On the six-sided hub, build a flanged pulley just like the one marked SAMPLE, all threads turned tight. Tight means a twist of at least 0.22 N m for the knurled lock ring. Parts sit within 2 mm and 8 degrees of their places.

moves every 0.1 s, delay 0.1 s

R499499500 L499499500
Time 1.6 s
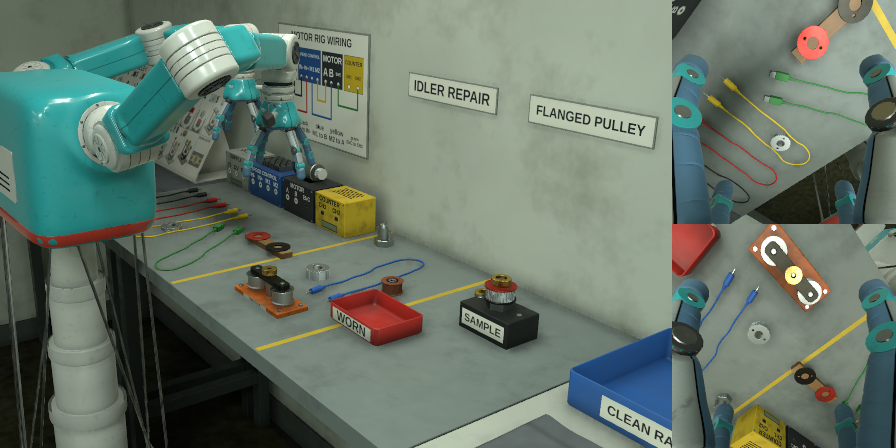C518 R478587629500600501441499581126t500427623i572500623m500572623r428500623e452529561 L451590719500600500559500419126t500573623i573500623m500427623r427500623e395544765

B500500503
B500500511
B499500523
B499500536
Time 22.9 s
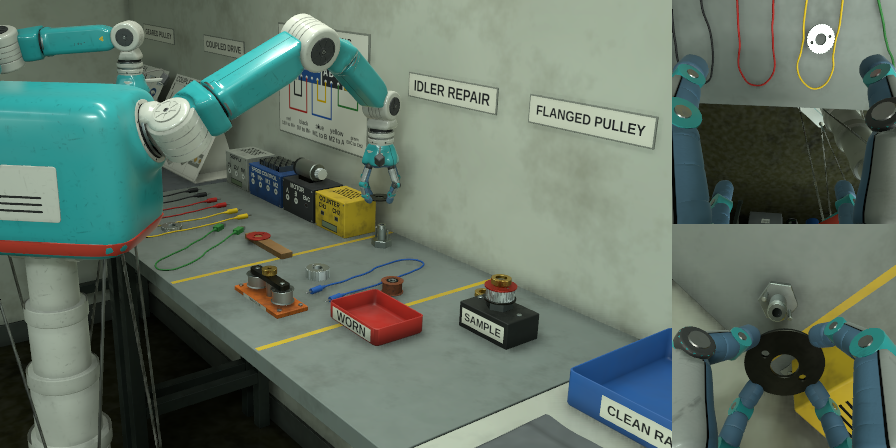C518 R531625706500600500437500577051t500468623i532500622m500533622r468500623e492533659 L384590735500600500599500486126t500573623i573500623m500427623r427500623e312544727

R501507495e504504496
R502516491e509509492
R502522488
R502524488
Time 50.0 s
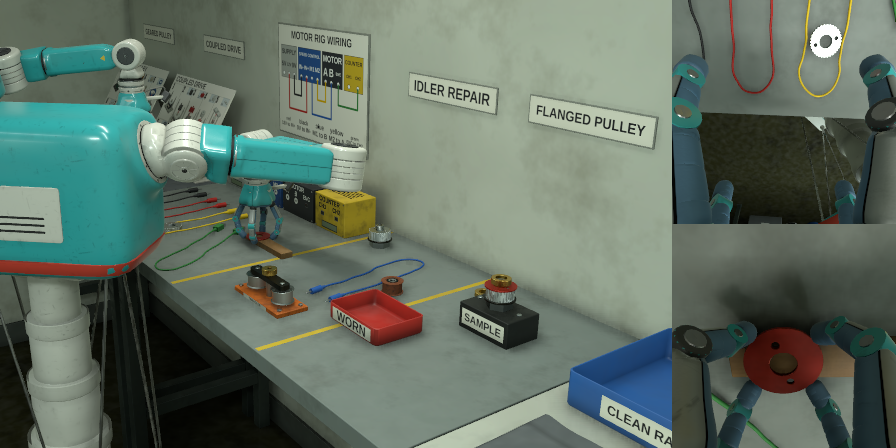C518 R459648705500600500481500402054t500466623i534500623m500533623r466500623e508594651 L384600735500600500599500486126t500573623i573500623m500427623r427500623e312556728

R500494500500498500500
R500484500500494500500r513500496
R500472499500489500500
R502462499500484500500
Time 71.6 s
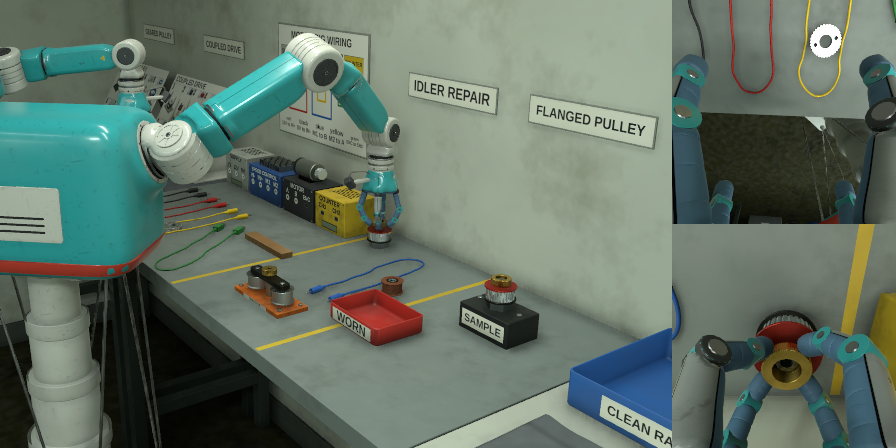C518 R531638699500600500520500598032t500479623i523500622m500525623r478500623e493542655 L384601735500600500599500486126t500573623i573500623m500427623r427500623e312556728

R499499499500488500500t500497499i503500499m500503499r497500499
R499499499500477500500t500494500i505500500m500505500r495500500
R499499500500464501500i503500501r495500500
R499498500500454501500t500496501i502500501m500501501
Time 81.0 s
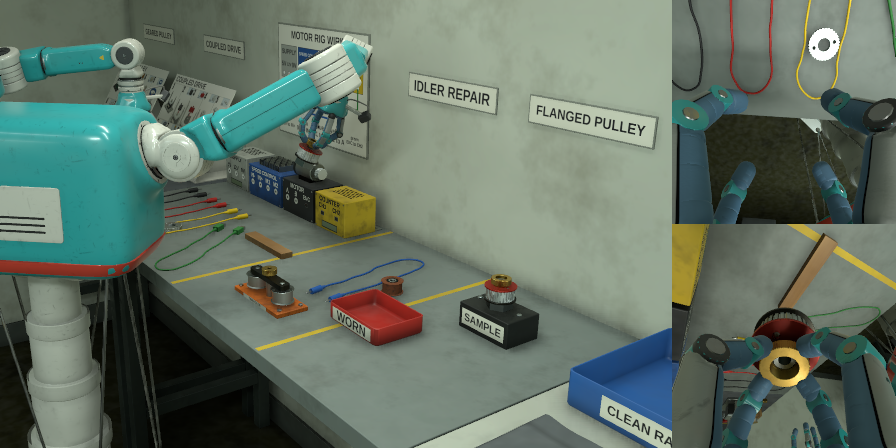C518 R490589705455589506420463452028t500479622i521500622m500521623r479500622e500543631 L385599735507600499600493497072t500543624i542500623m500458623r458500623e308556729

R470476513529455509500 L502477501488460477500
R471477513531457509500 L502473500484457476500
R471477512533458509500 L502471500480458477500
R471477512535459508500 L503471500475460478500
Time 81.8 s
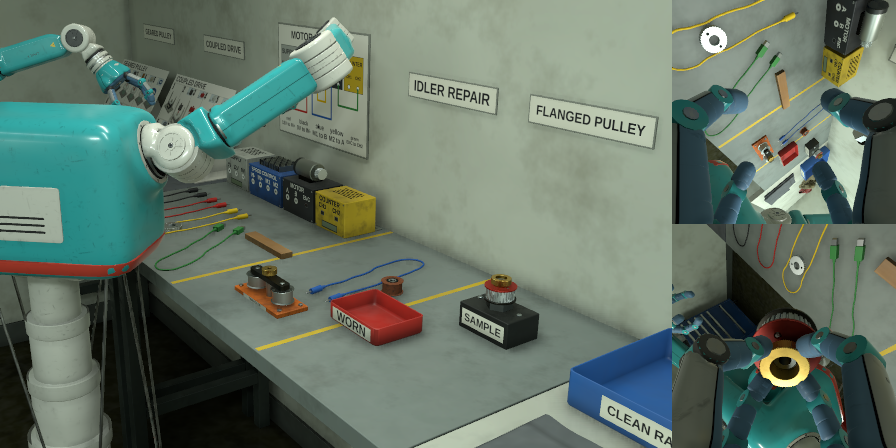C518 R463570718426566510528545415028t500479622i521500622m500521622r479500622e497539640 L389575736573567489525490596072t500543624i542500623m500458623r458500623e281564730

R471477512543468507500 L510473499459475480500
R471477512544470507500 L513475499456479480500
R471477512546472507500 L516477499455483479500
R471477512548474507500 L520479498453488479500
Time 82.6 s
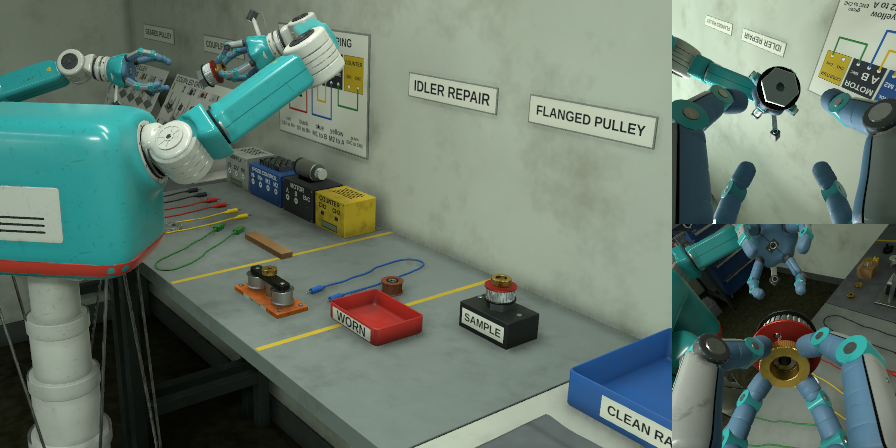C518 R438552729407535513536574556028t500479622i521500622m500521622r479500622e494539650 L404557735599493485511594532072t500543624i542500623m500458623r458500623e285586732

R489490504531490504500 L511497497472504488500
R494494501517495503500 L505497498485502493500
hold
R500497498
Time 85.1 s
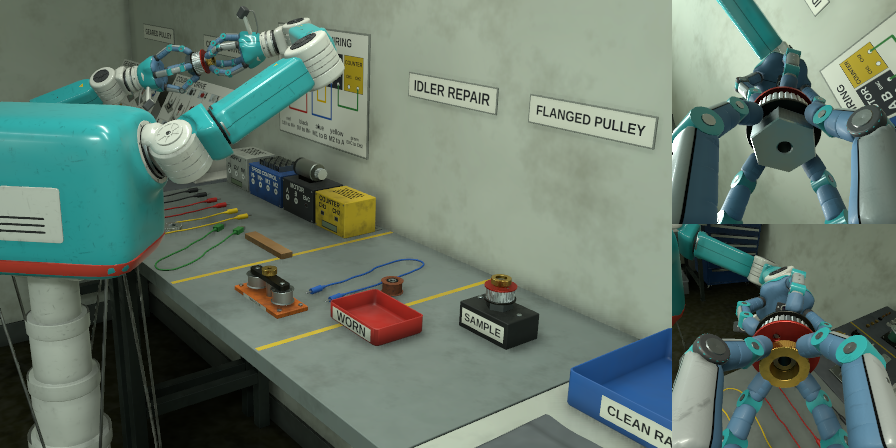C518 R434549731404526514525548584028t500479622i521500622m500521622r479500622e494541652 L420553733596474487526597497045t500530623i529500624m500471624r473500623e301591731

Lt500494498i490500497m500509497r508500497
L500499499t500482493i473500488m500526488r524500488
R500498499498500500500 L500499499502500499500t500472486i460500475m500539476r536500476
R500497499487503502500i463501471m499461471r538501471 L500499499512497498500t500470483i456500469m500543470r539500472
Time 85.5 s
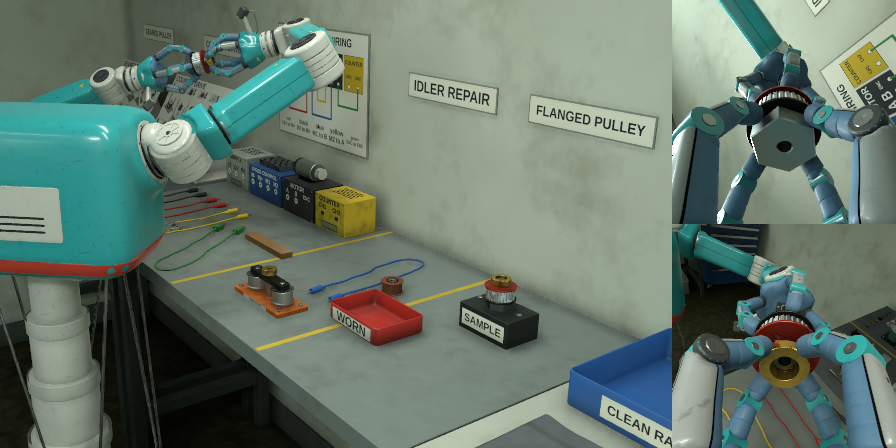C518 R434549731404526513525548584028t500480622i521500622m500522622r479500622e494541652 L420553733596474486526597497043t500528623i529500624m500472623r476500623e301592731

R499497499475507504500 L499499499524493497500r538500473
R499497498461511505500i463501471m499461471r538501471 L499498499538490496500e504511497
R500497498451514506500i463501471m499461471r538501471 L500498499548487495500
R500497498447515507500i463501471m499461471r538501471 L500499500552486494500t500472485
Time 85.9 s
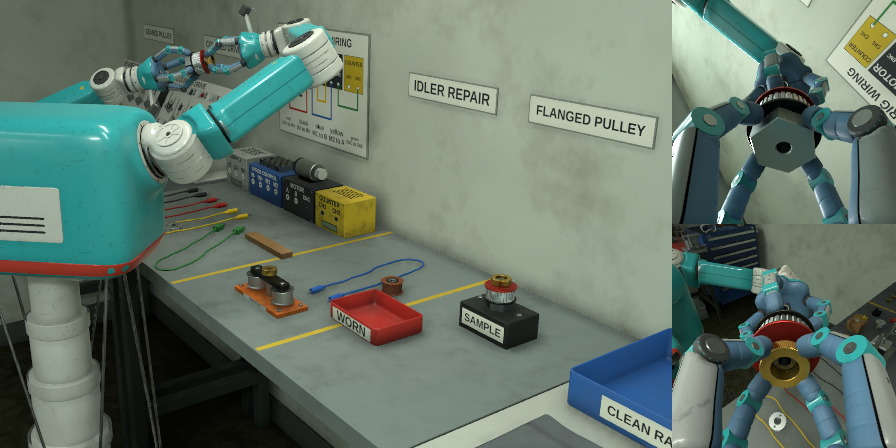C518 R433549731404526513529581551028t500480622i521500622m500522622r479500622e493538652 L420553733596474486530586541042t500527622i529500624m500471623r476500622e304597730

R500498498445515508500i463501471m499461471r538501471 L500499499553485493500
R500498498445515507500i463501471m499461471r538501471 L500498499553485493500
R500497498445515507500i463501471m499461471r538501471 L499498499553485494500m501544469r538499474
R500497498446515507500i463501471m499461471r538501471 L499498500553485494500
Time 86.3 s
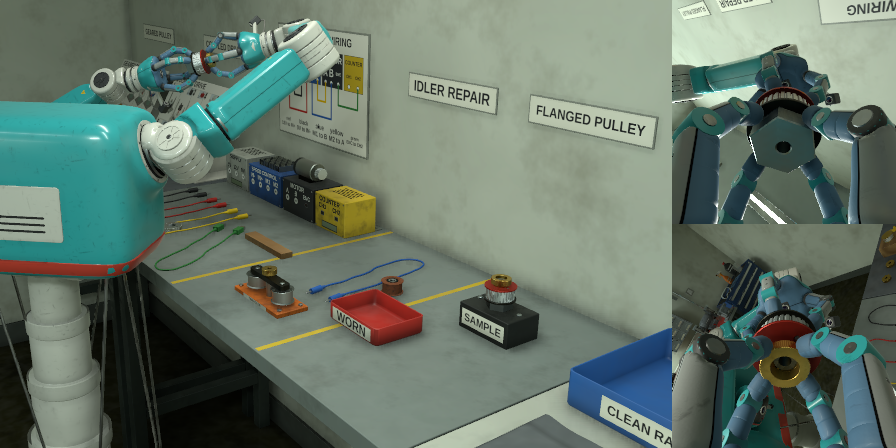C518 R433549731404525513520593468028t500480622i521500622m500522622r479500622e490535652 L420553733596474486521526594042t500527622i529500624m500471623r476500622e307602728

R500498498446515507500i463501471m499461471r538501471 L500498500553486493500
R500498498445515507500i463501471m499461471r538501471 L500498500553486493500i456499468m501544469r537499474
R500498498445515507500i463501471m499461471r538501471e495494499 L499498500553485494500i456499469m501544469r537499475
R500498498445515507500i463501471m499461471r538501471 L499498499553485494500i456499469m501544469r537499475
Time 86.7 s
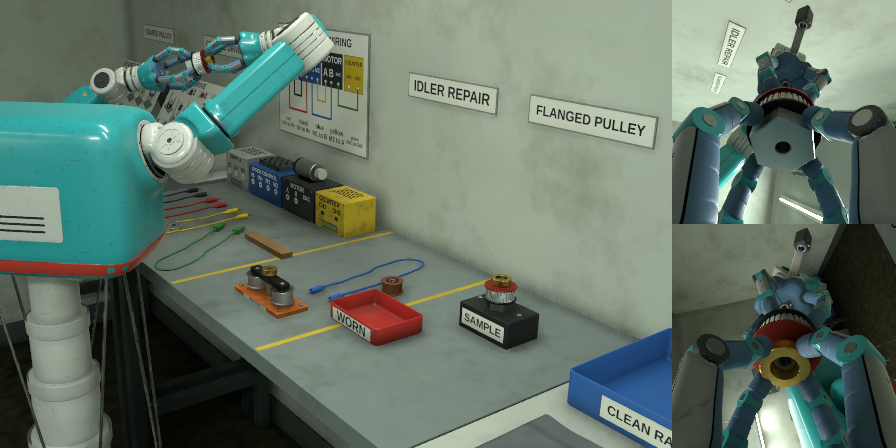C518 R433549731404525514497539408028t500480622i521500622m500521622r479500622e488531651 L420553733596475486499448586042t500527622i529500624m500472623r476500622e310606726

R500498497446515507500i463501471m499461471r538501471e500500499 L499498499553486493500i461499472m502542470r538499474
R500498497445514507500i463501471m499461471r538501471e502502499 L500498499553486493500i462499473m502541471r538498474
R501498498445514508500i463501471m499461471r538501471e501501500 L500499499553486494500i462498473m502540471r538498474
R500497498445514508500i463501471m499461471r538501471e500500500 L499498499553486494500i462498473m501541471r538498474
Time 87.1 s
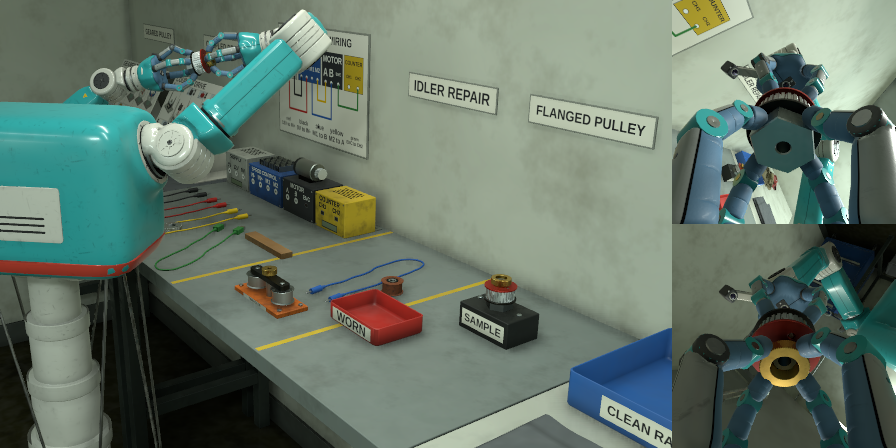C518 R434549731404525514476459412028t500479622i521500622m500521623r479500622e487531651 L421553733596475487478405521039t500527622i525500622m500474623r476500622e312608724

R499498498445514507500i463501471m499461472r538501472e500500500 L499499499553486493500i462498473m501541471r538498474
R500498497445514507500i463501471m499461472r538501472e500500500 L499499499554486493500i462498473m501540471r538498474
R500498498445515507500i463501471m499461472r538501472e500500500 L500499499553486494500i462498473m501540471r538498474
R500497498445515507500i463501471m499461472r538501472e499499500 L500498500553486494500i462498473m501540471r538498474
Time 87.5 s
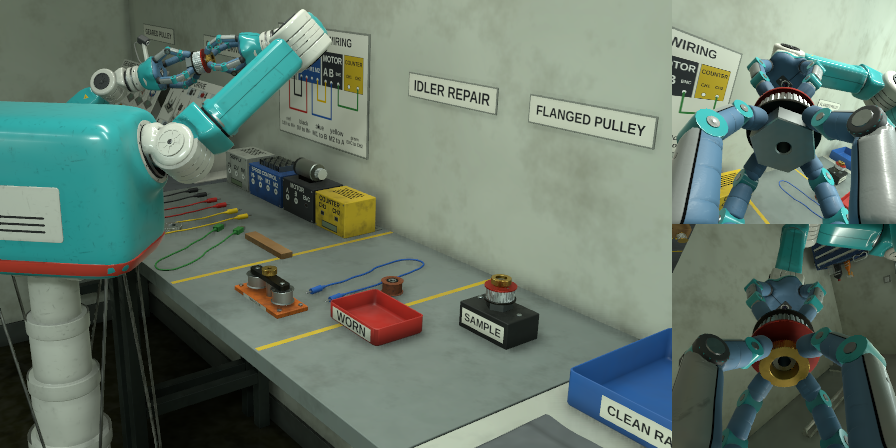C518 R433549731404525514472407477028t500479622i521500622m500521623r479500622e487531651 L420553733596474487471424442039t500527622i525500622m500474623r476500622e313610723

R500497498446514507500i463501471m499462471r538501471e500500500 L499498499553486494500i462498474m501540472r538498474
R500498498445514508500i463501471m498461471r538501471e500500501 L499499499554485494500i462498474m501540472r538498474
R500498498445515508500i463501471m498461471r538501471e499499500 L500499499554485494500i462498474m501540472r538498474
R500497498445514507500i463501471m498461471r538501471 L500498499553486494500t500472484i462498473m501540471r538498473
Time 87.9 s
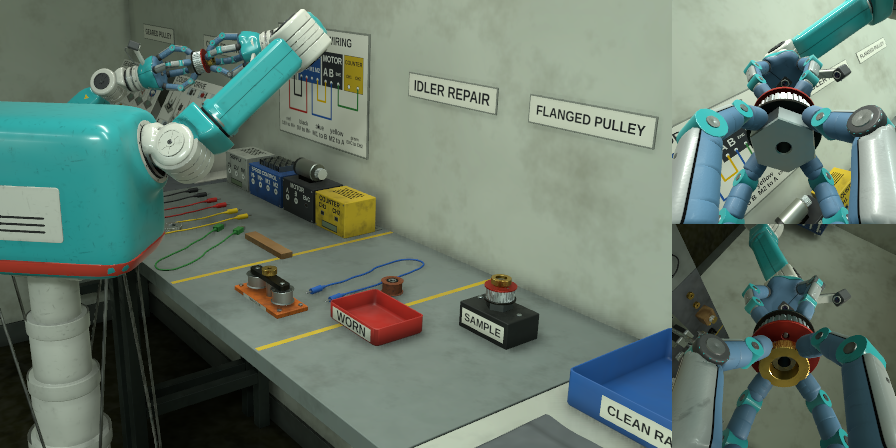C518 R433549731404525514487420558028t500479622i521500622m500521622r479500622e487531651 L421553733596474487485493401039t500527622i525500622m500474623r476500622e314611723

R500497498447514507500i463501471m498461471r538501471 L499498499551487494500i462498474m501540471r538498474
R500497498456512506500i463501471m498461471r538501471 L499498499543489495500i462498474m501540471r538498474
R500498498467509505500i463501471m498461471r538501471 L499499499533491496500i462498474m501540472r538498474
R501498498482505503500i463501471m498461471r538501471 L499499499518495498500i462498474m501540472r538498474
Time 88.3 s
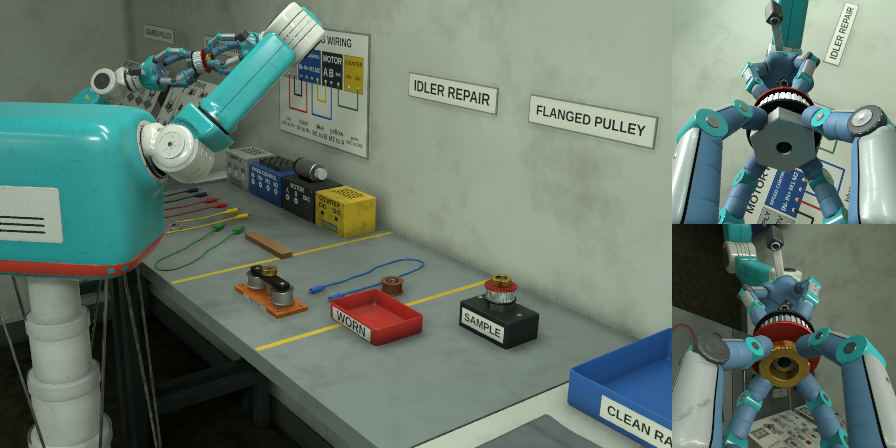C518 R433549731404526514508478597028t500479622i521500622m500521623r479500622e483527652 L421552733596474487505558419039t500527622i525500622m500474623r476500622e315611722

Ri463501471m498461471r538501471 Li462498474r538498474
R500497498499500500500i463501471m498461471r538501471 Li462498474m501540471r538498474
Ri463501471m498461471r538501471e503502499 Li462498474m501540471r538498474
Ri463501471m498461471r538501471 Li462498474m501540471r538498473
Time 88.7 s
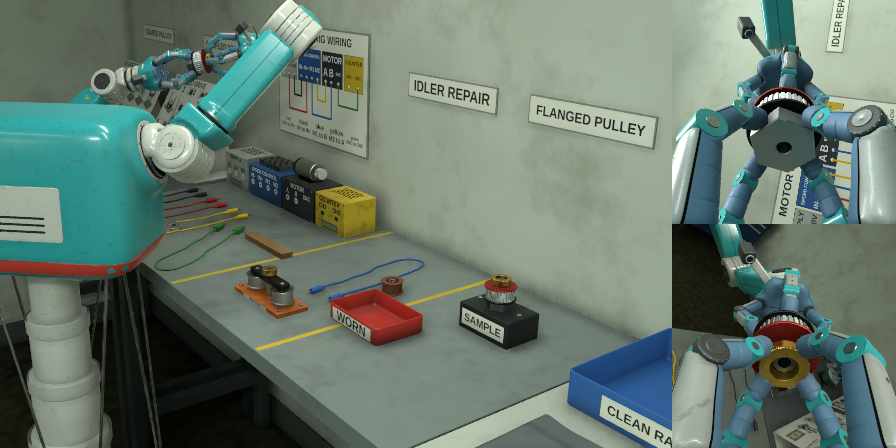C518 R433549731404526513511489599028t500480622i521500622m500521623r479500622e483527652 L421553733596474486508566425039t500527622i525500622m500474623r476500622e315611722

Ri463501471m498461471r538501471 Li462498474m501540471r538498473
Ri463501471m498461471r538501471 Lt500478489i469498482m501533480r531498482
Ri463501471m498461471r538501471 Lt500492498i488499496m500513496r512499496
Ri463501471m498461471r538501471 L500499499498500501500t500501500i501500500m500499500r499500500
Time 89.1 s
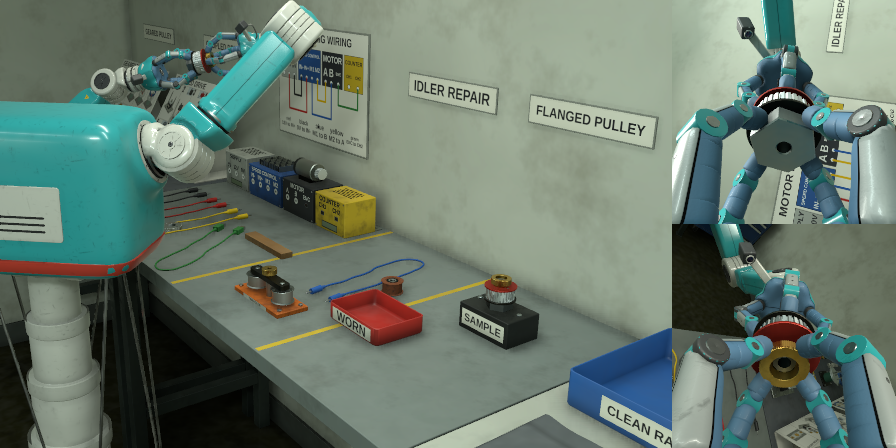C518 R433549731404526513511489599028t500480622i521500622m500521623r479500622e483527652 L420553733596474486508566425040t500527622i525500622m500474623r475500623e315611722

Ri463501471m498461471r538501471 L500499499496501501500t500502500i502500500m500498500r498500500
R500498498503499500500i463501471m498461471r538501471 L499498499493502501500t500503500i502500500m500497500r497500500
R500498499513497499500i463501471m498461471r538501471 L499498499483504502500t500503500i503500500m500497500r497500500
R500498499526493497500i463501471m498461472r538501472 L500498498472507503500t500508500i509500500m500492500r491500500
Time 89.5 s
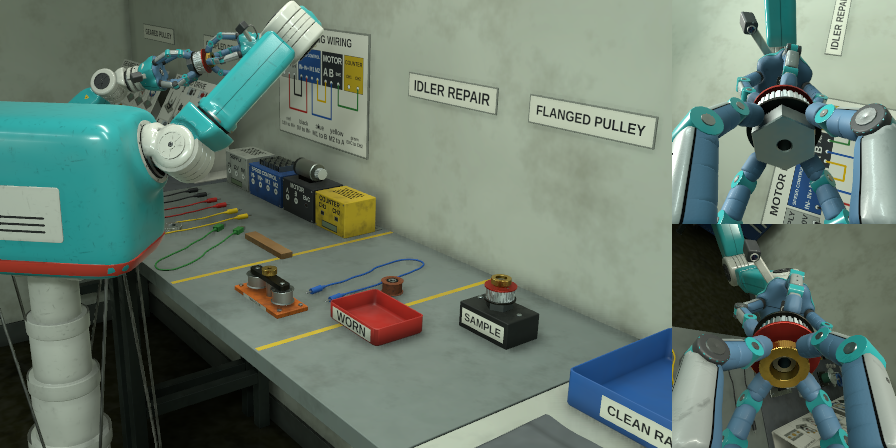C518 R433549731404526514509481598028t500479622i521500622m500521622r479500622e484528651 L420553733596474487504555416047t500531623i529500623m500470623r472500623e314611723

R500498498539489495500i463501471m498461472r538501472 L500498498460511505500t500506500i510500500r491500500e501501500
R500497499549487494500i463501471m498461471r538501471 L500498498450514507500i507500500r492500500
R500498499553485494500i463501471m498461471r538501471 L500498498446515507500i503500500m500497500r496500500
R500497499553485494500i463501471m498461471r538501471 L500498499445515506500i500500501
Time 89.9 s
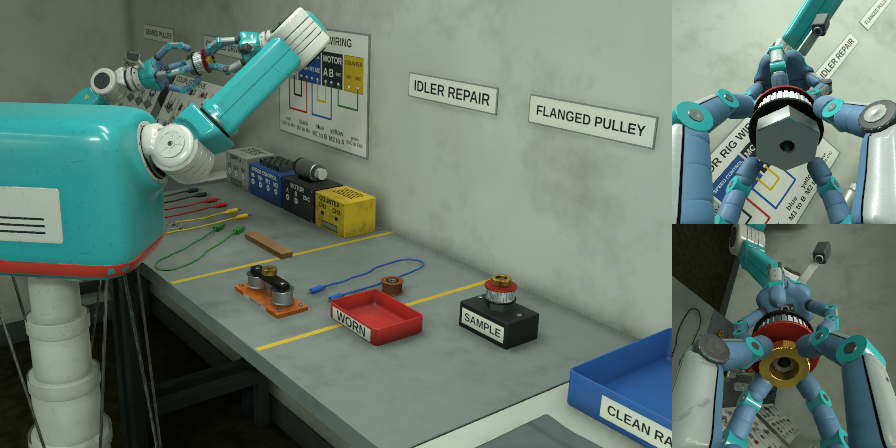C518 R434549731404526514488423563028t500479622i521500622m500521623r479500622e487531651 L421552733596474487483488402060t500537623i538500623m500464623r463500623e314610723

R499498499553485494500i463501471m498461471r538501471 L499499499445515507500i499500500
R500498498554485494500i463501471m498461472r538501472 L499499498445515507500
R500498498554486494500i463501471m498461472r538501472 L500499498444515507500
R500497498554486494500i463501471m498461471r538501471 L500499499444515507500
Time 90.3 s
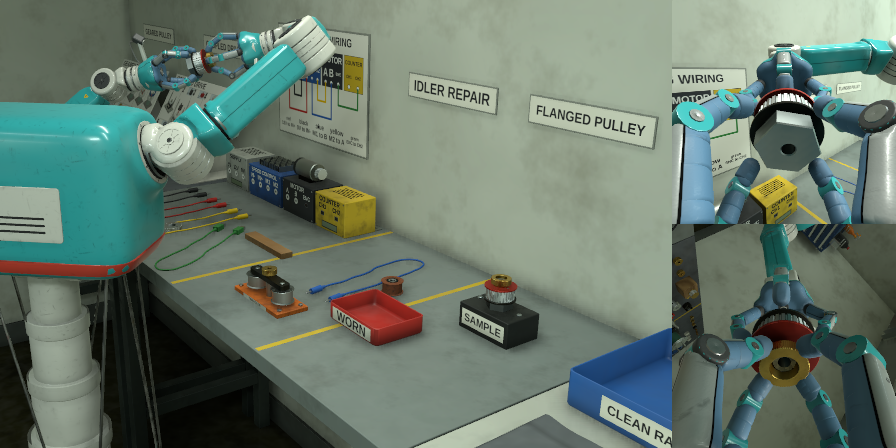C518 R434549731404525514473405485028t500479622i521500622m500521623r479500622e490535651 L420553733596474486471419450060t500537623i537500623m500463623r463500623e313609724

R499497499554485493500i463501471m498461471r538501471 L500498499445515507500
R499498499555485493500i463501471m498461471r538501471e506509502 L499498499444515507500
R500498499555485494500i463501471m498461471r538501471 L499498498444515507500
R501498498554485494500i463501471m498461471r538501471 L500499498445515507500
